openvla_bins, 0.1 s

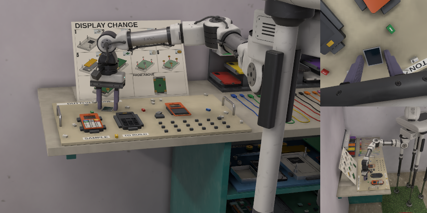R -179 -1 1823, -4 94 33, -99 -8 12, 45. Base. Camera 633, 3 -94 -33

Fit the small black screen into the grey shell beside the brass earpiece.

128 128 128 128 128 128 70 128 128 128
